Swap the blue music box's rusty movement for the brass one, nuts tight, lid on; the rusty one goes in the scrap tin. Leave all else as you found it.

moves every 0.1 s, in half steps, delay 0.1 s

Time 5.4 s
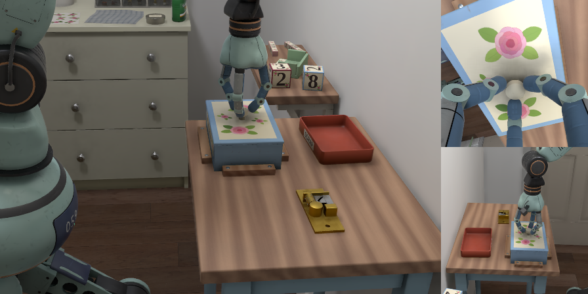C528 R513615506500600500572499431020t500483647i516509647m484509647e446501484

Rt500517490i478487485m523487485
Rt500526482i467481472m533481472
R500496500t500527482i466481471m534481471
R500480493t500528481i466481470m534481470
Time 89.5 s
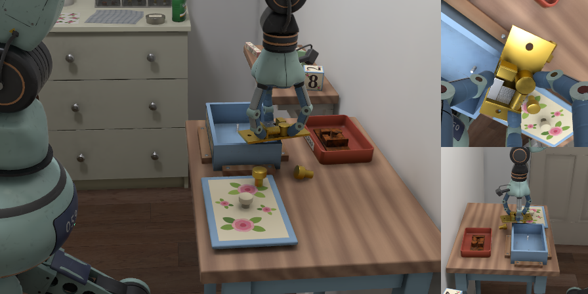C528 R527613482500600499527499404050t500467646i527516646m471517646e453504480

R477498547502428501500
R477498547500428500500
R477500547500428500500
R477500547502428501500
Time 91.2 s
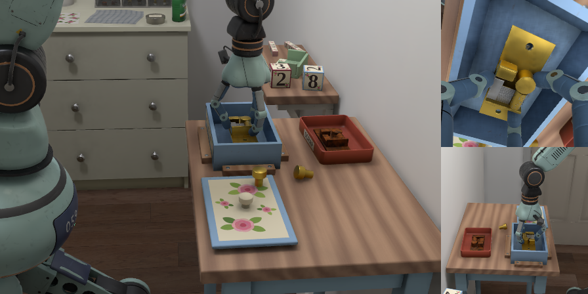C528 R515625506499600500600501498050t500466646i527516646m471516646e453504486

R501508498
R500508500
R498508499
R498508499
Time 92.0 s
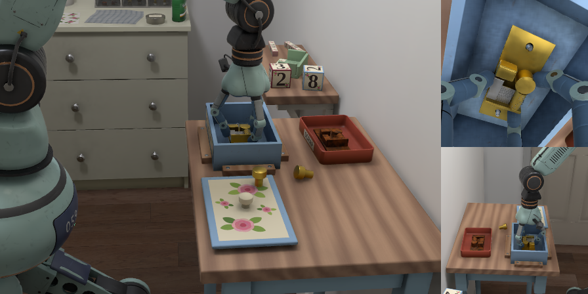C528 R515629505499600500600501497050t500466646i527516646m471516646e455506486

R500508500
R500508500
R500508500
R500498500
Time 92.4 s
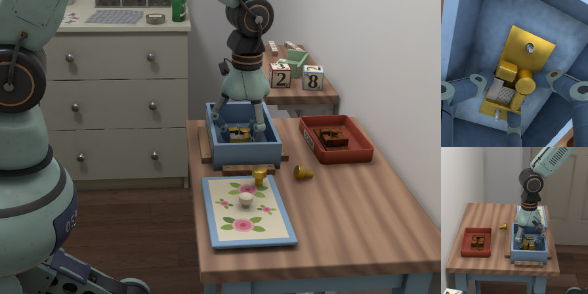C528 R515631505499600500600501497050t500466646i527516646m471516646e456506487

hold
hold
hold
hold
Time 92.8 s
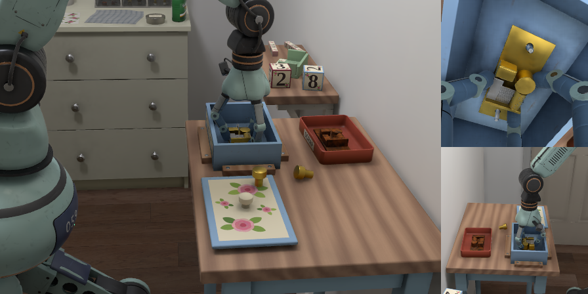C528 R515630505499600500600501497050t500466646i527516646m471516646e456506486

hold
R500500500t500511497i489491496m511491496
Rt500502500i498498500m502498500
R503498500t500498500i501501500m499501500
Rt500497500i503502500m497502500
hold
R502496501
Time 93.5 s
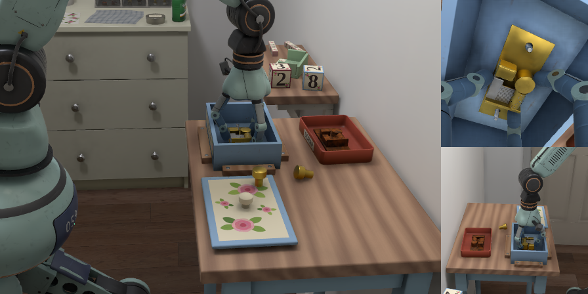C528 R515630505499600500600501497056t500463647i530517646m468518646e456506486

R502478501i502501500
R500458497498498499500i502501500
R499440484500484497500i502501500
R500432468500468497500t500506500i495497500m505498500
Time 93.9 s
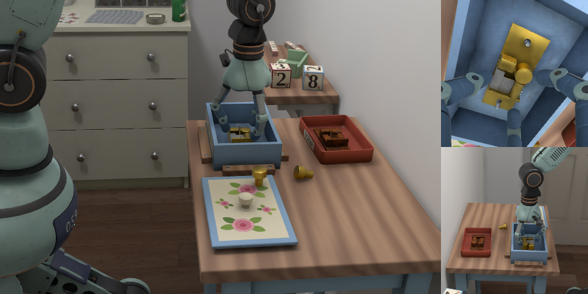C528 R515622504501600500600499502059t500462647i532519646m467518646e451503485

R502448448500452500500t500512500i490494500m510495500
R506474436499440502500t500506500i496497500m505498500
R509490431499434502500t500505498i494496498m507496498
R508496433497432500500t500503500i497498500m503498500
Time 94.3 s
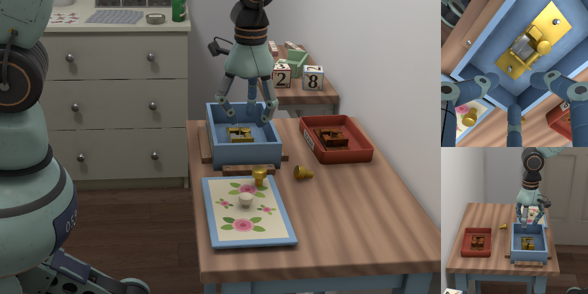C528 R516614491501600501590499543043t500471646i525514646m474515646e446501481

R507500434497432500500t500505499i494497499m505497499
R507502431499432502500t500510497i488493496m511494496
R509502431499432502500t500501501i499500501m501500501
R509500431498432499500t500503500i495497499m505497499
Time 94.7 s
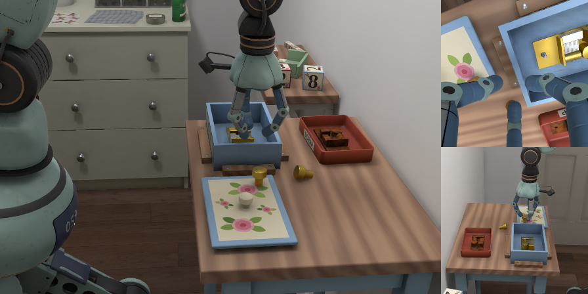C528 R518615476500600501558499581024t500479644i517509644m483510644e447502478

R508500437498436499500t500496503i506503503m495503503
R504504442497442500500t500497501i504502501
R504508456499456502500t500497501
R504510471500470500500
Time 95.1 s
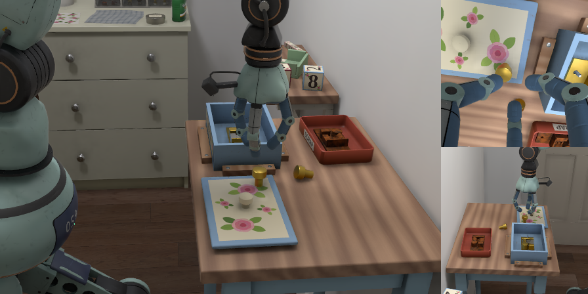C528 R520615464500600501520499598034t500475647i521512646m478512647e449503476

R502506487498484499500
R501502496
hold
hold
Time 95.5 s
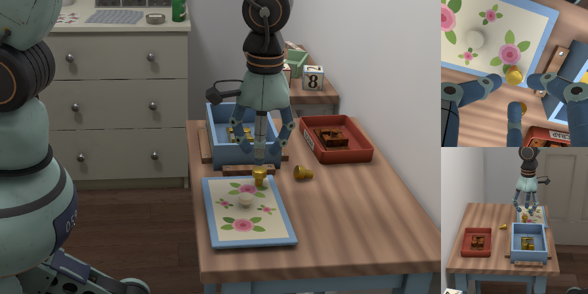C528 R520616462500600500512499599035t500475647i522512646m478513647e450503475

R500514500
R500528500
R500534500
R500532500t500506500i495497500m505497500
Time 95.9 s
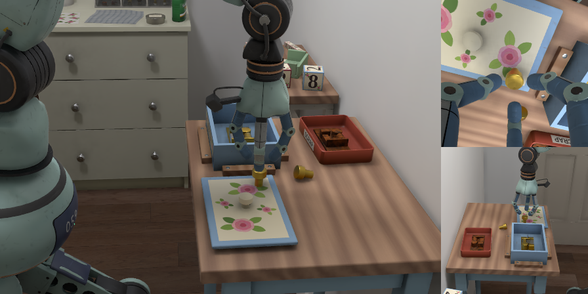C528 R520621462500600500513500599035t500475647i522512646m478513647e453504475

R500528500i491495500
R500524500t500506500i496498500
R500514500t500506500i495498500m505497500
Rt500501499i499500499m501499499
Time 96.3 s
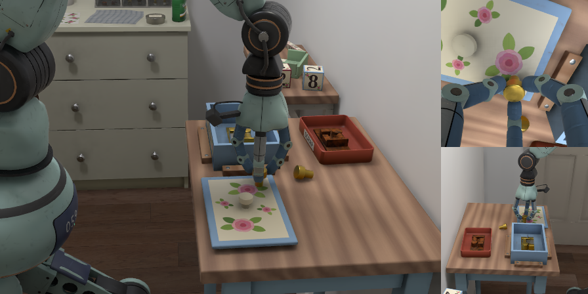C528 R520626462500600500513500599024t500480647i517509647m482510647e455506474

Rt500508496i489493494m511494494
Rt500515491i479488487m520488487
Rt500521489i474485483m526485483
hold
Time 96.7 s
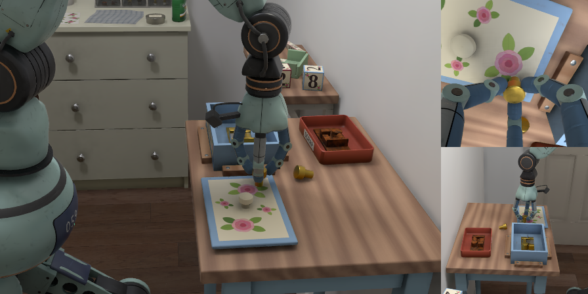C528 R520626462500600500513500599019t500483646i515508645m484510646e455506474

R500486500
R500466500
R499448509499490502500
R497440522499472502500
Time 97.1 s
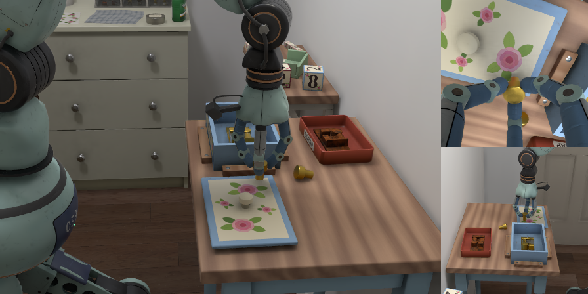C528 R520620463500600500510500599019t500483646i515508645m484510646e452504475

R495446535500452500500
R492468543500440500500
R493484549499434502500
R492494550499432502500
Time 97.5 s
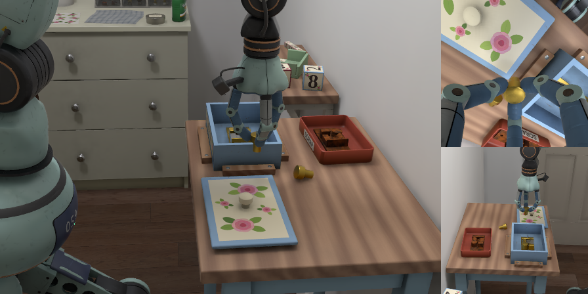C528 R518611472500600499469501595019t500483646i515508645m484510646e446501478

R492498550502432501500
R492500550502432501500
R492500550500432500500
R492502550500432500500
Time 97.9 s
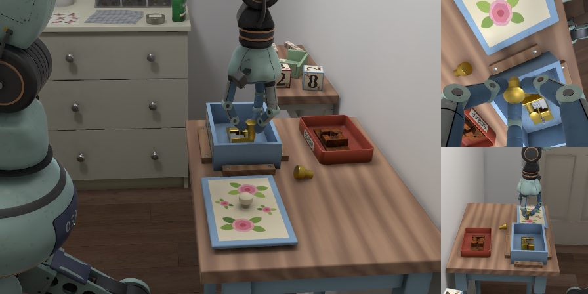C528 R516611483500600499426500567019t500483646i515508645m484510646e444500480

R491510547502436501500
R492522546502438501500
R494532537500450500500
R497536522500470500500
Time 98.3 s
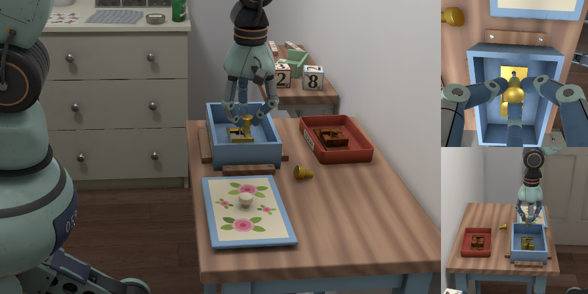C528 R515616492500600499404500528019t500483646i515508645m484510646e446501481

R499528509501488498500
R500514503
R500502500500500500500
hold
